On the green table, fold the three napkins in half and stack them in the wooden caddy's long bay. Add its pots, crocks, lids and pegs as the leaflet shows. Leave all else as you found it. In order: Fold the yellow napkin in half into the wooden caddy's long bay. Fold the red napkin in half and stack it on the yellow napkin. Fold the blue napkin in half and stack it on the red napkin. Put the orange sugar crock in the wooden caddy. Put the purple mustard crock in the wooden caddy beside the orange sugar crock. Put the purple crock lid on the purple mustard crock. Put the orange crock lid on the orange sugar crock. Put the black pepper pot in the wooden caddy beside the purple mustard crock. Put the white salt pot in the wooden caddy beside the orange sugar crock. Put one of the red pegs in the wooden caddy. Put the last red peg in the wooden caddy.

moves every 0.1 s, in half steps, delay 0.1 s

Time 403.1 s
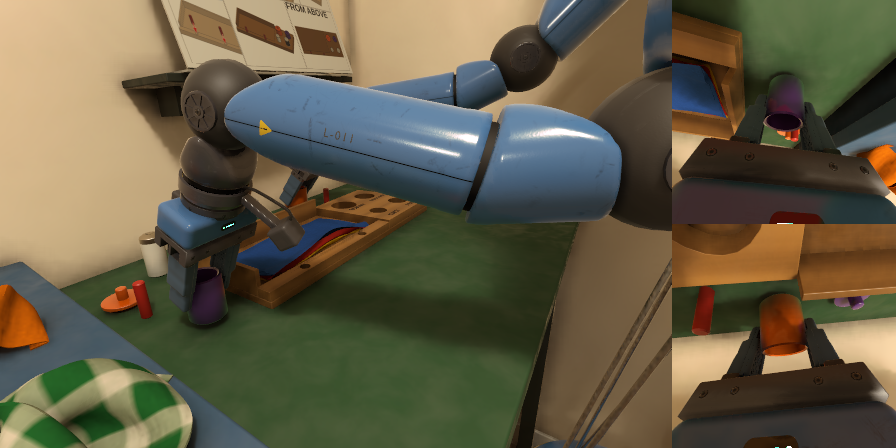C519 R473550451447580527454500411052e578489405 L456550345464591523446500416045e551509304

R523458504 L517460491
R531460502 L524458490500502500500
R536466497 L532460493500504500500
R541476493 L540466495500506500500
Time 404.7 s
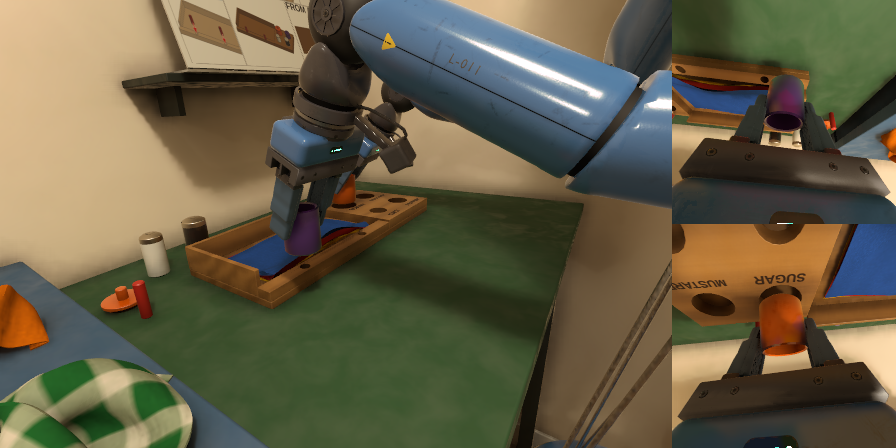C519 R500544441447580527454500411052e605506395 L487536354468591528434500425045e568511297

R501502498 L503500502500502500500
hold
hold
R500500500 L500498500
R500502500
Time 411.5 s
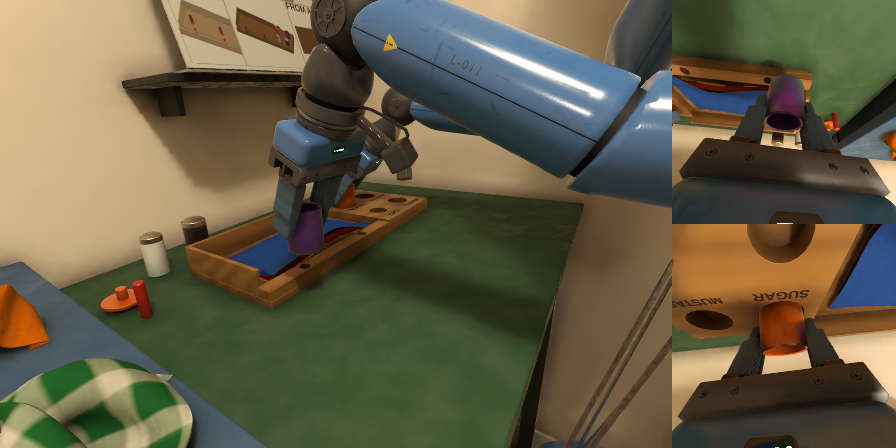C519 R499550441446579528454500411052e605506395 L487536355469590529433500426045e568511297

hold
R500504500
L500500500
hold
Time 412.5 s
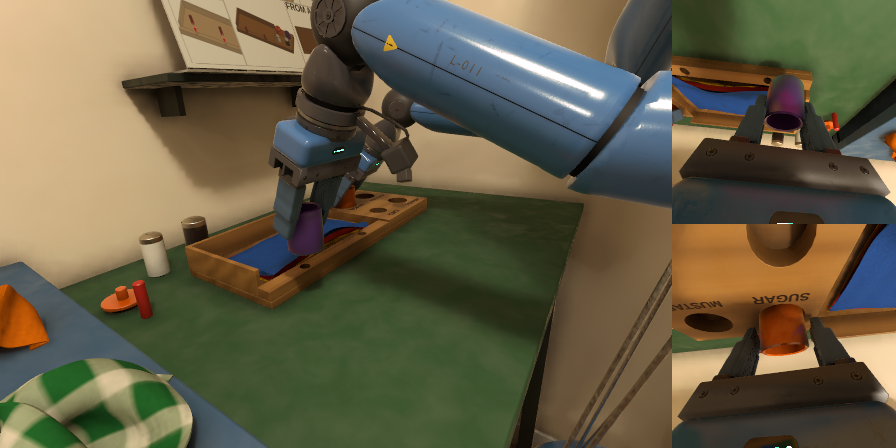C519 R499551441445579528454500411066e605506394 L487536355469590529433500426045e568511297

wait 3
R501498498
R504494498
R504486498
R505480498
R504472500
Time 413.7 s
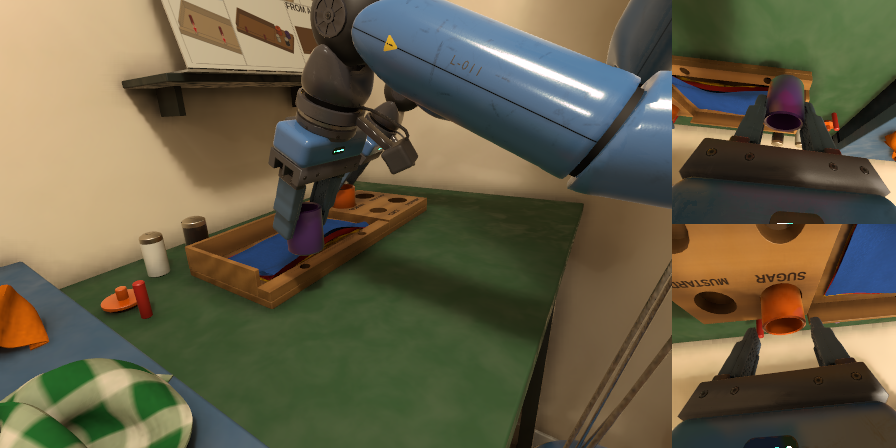C519 R500542441445579528454500411066e606506394 L487536355469590529433500426045e568511297

R494492543498508496482
R488500550498508495500
R482504552497510494500
R477512544495508493500
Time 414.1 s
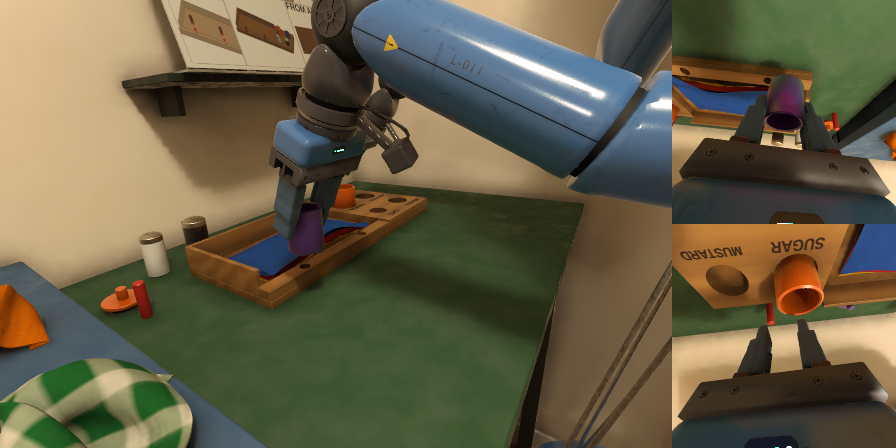C519 R499538449448580529450500413035e601504398 L487536355469590529433500426045e568511297

R476520535495506493495
R477528528497504494500
R479534525497504494500
R483532518
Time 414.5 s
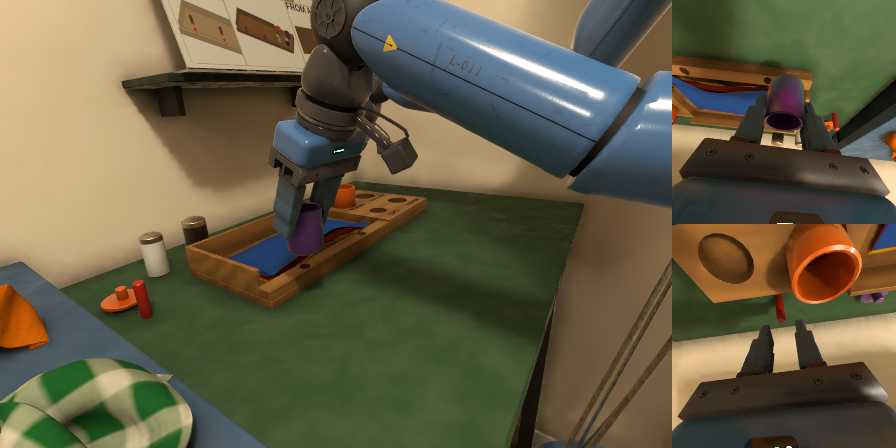C519 R494544458455585529446500416030e590497406 L487536355469590529433500426045e568511297

R486526513
R488520509500500500500
R490516506
R493514505
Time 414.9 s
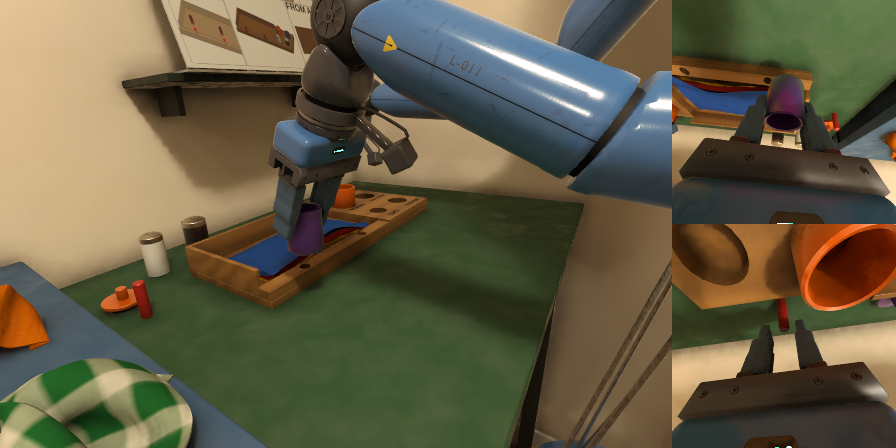C519 R491549461456585529445500417030e587495407 L487536355469590529433500426045e568511297

R496512502
R497506501
R498504499
hold
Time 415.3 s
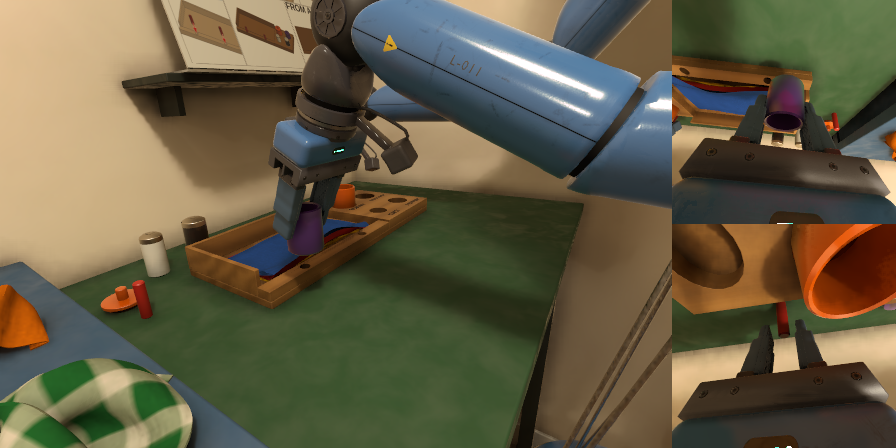C519 R489552462456585529445500417030e586494408 L487536355469590529433500426045e568511297

hold
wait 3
R499498502
hold
hold
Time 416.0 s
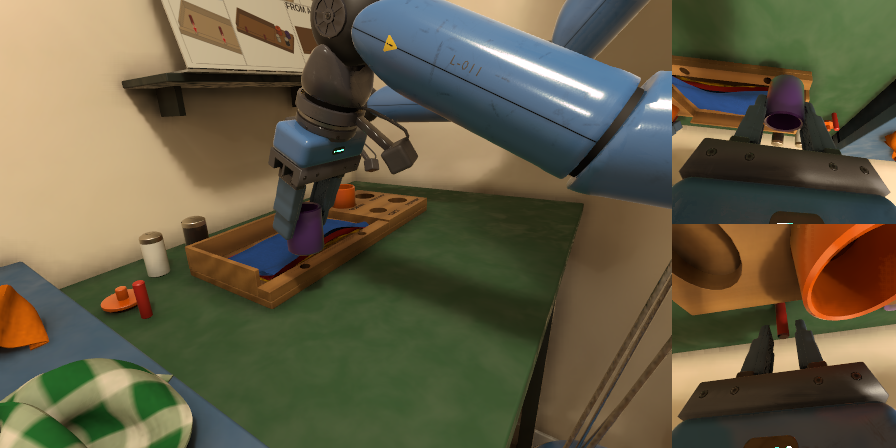C519 R489552462456585529445500417030e585494408 L487536355469590529433500426045e568511297

hold
R503500499500500500485
hold
hold
hold
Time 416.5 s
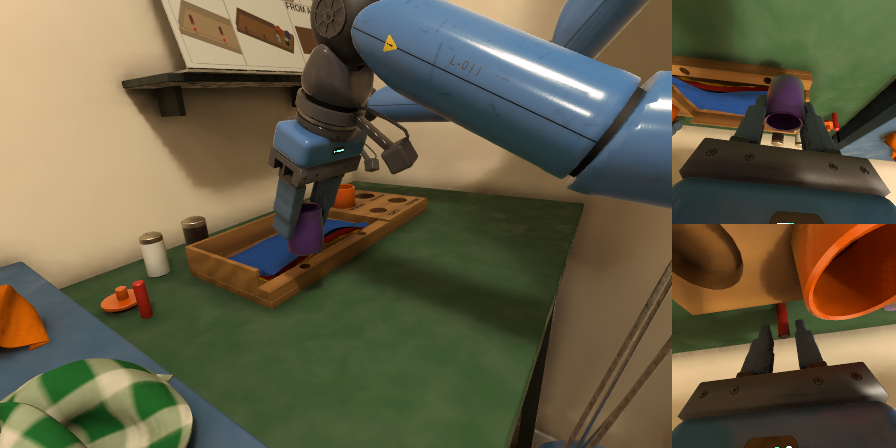C519 R489552462456585529445500417030e585494408 L487536355469590529433500426045e568511297

hold
hold
R500498500500500500492
hold
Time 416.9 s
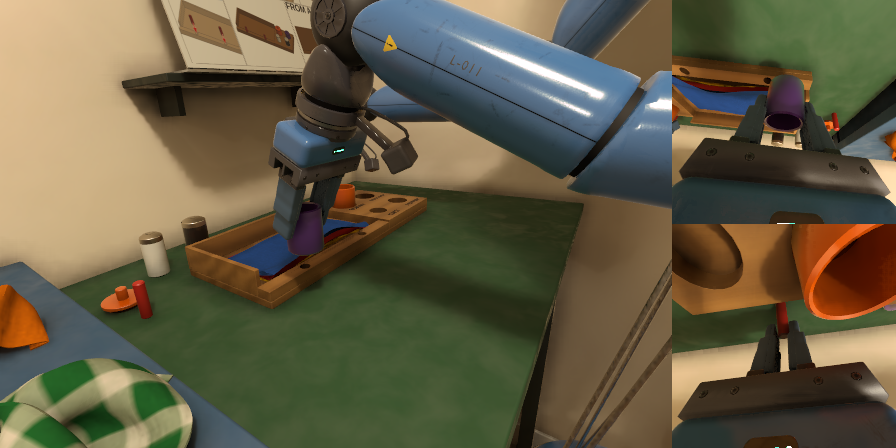C519 R489552462456585529445500417013e585494408 L487536355469590529433500426045e568511297

hold
hold
R500500500
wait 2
R500496500
R500492500
R503486502 L502498504
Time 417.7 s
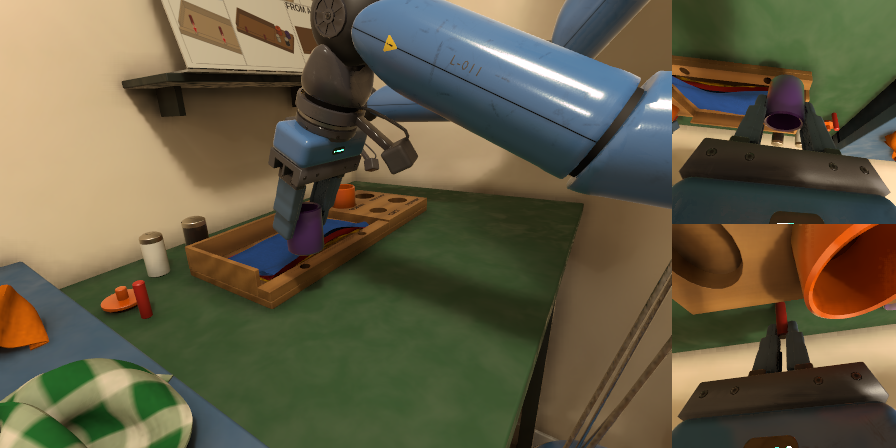C519 R489552462456585529445500417012e585494408 L487536355469590529433500426045e568511297

R508482502 L505498507
R517474507 L507498513500502500500
R523466516 L510498519
R533466523500502500500 L513498526500504500500
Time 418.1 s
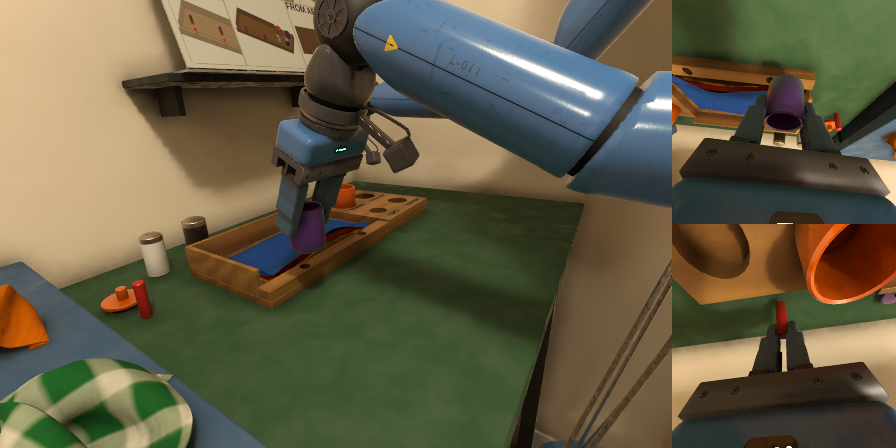C519 R491548463456585529445500417012e587495408 L488536356469590529432500426045e568511297

R540470527 L515496534500506500500
R552478530500504500500 L518496545500506500500
R563484527 L522496554500506500500
R577488527501504498500 L529496567500508500500
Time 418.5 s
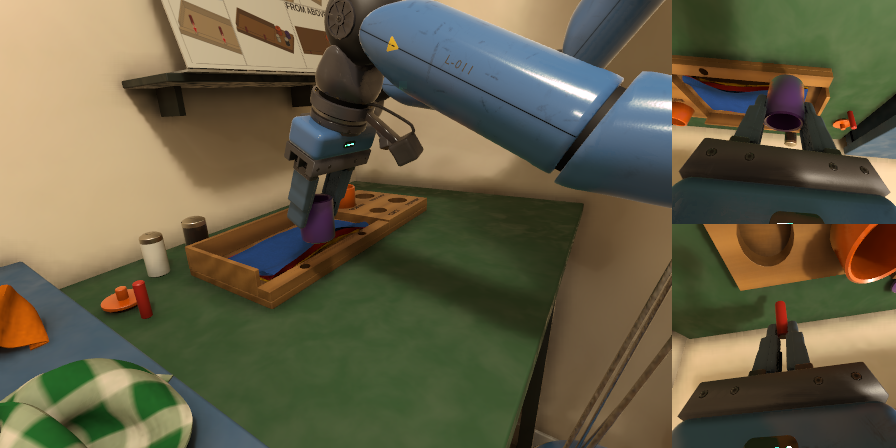C519 R500541468457585529443500418012e593498409 L491535364470591530430500429045e566511299

R585490528501506498500 L532496578500510500500
R584490522500506500500 L533496583503510499500
R581492516500506500500 L532496585503508499500
R575494510 L533498583500508500500
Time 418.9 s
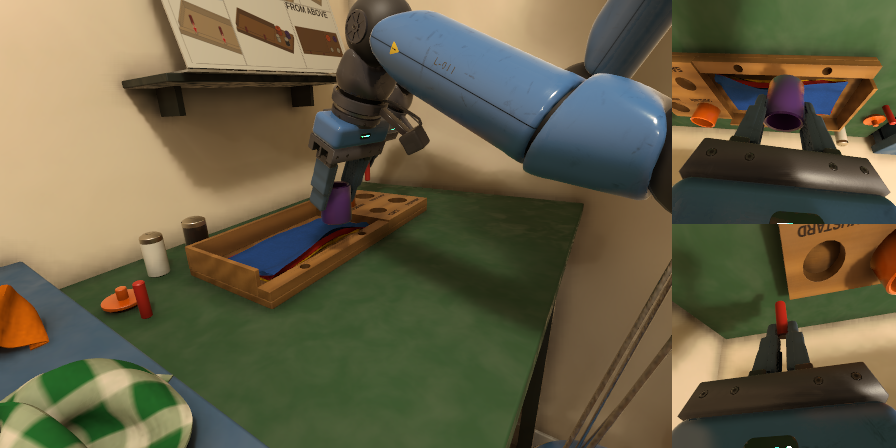C519 R518539474458585531440500420012e604503406 L498535381472590532425500434045e562511304

R570494505498504499500 L533498583500508500500
R567492503 L533498583500508500500
R566494501500504500500 L532498585501508498500
R565496498 L532498585503508499500
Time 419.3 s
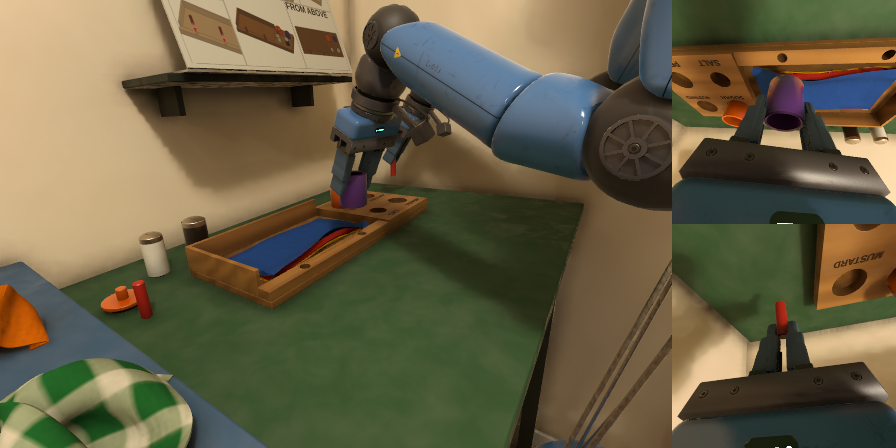C519 R534537475459586532438500421012e613507402 L505535399474591533422500438045e558509314

R562496496500502500500 L532498585502508501500
R556494495501502498500 L529498583500508500500
R551496495501504498500 L525498581500508500500
R544496495 L520498578500508500500
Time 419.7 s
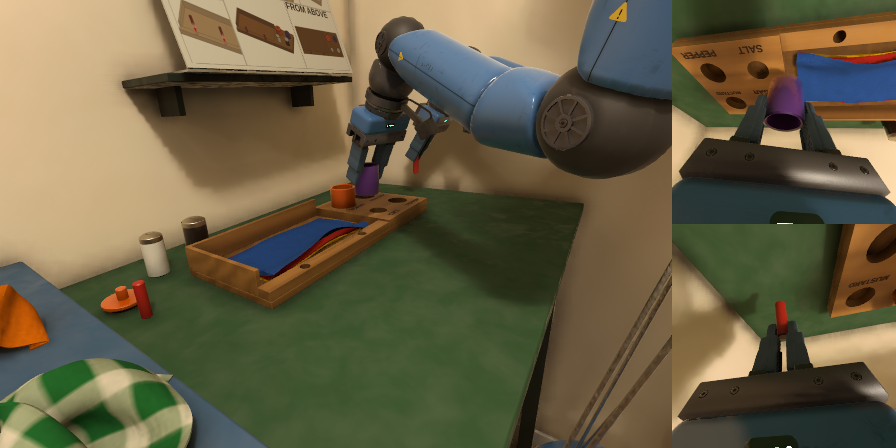C519 R549536474460585533436500423012e622510396 L513535421476590535418500443045e555504330

R540496495500502500500 L515500575501508498500
R536498493500504500500 L509504578503508499500
R534498492 L505510581502510501500
R532498493500504500500 L501514579500508500500
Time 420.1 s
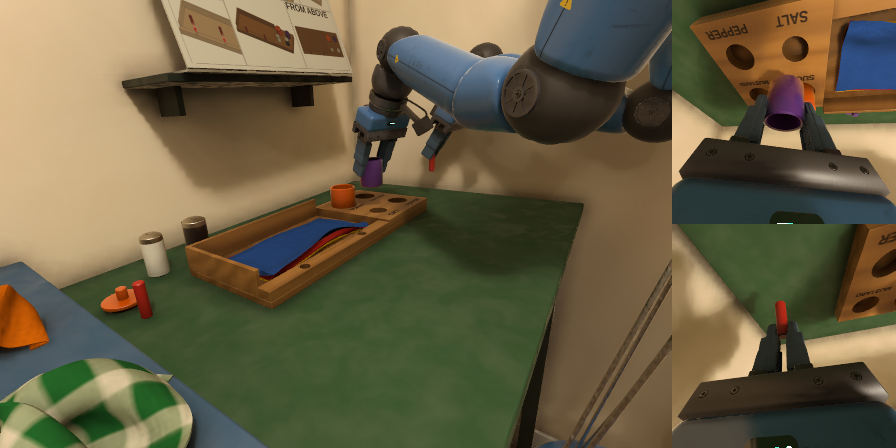C519 R558535473461585534434500425012e627510391 L516536438478590537414500449045e552497344

R526498494 L497516574500506500500
R522498494 L495518562502506501500
R518498496500502500500 L494518547
R514498496 L491518532501502498500
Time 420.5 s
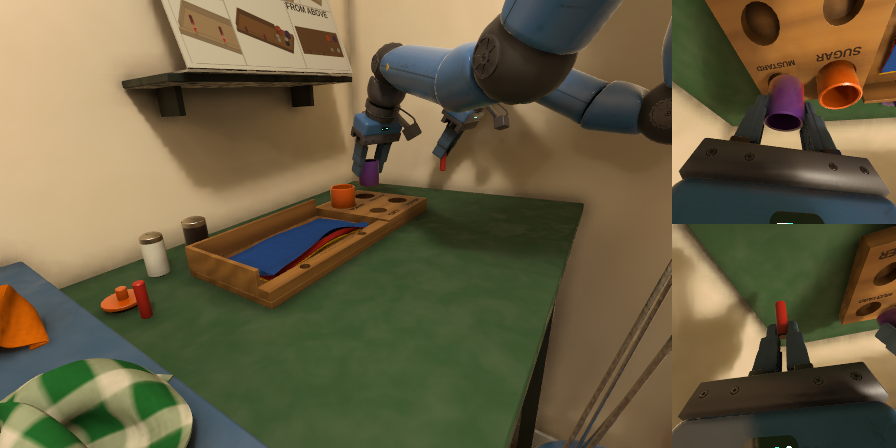C519 R563535472461585535433500426012e629511389 L516539452480590537412500453045e550490354

R509498496 L489518519
R506500497 L492518509
R505500498 L494516506
L496512502
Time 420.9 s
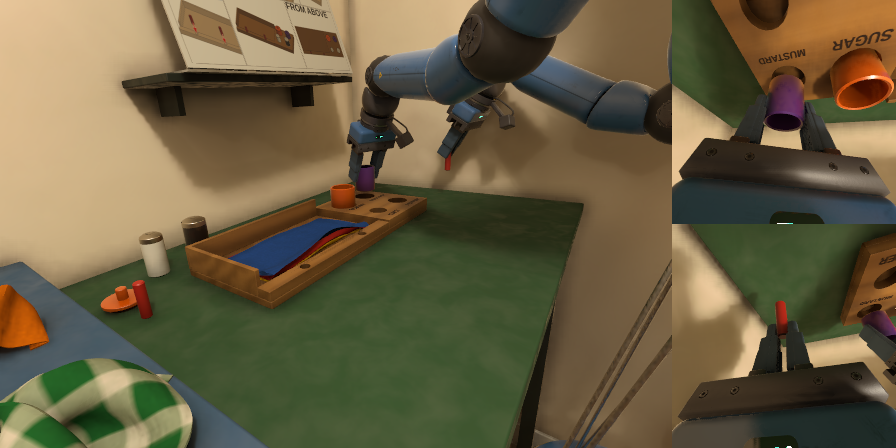C519 R566535471461585535433500426012e630511387 L514544458481591538412501453045e548485359

L499506502
hold
hold
hold
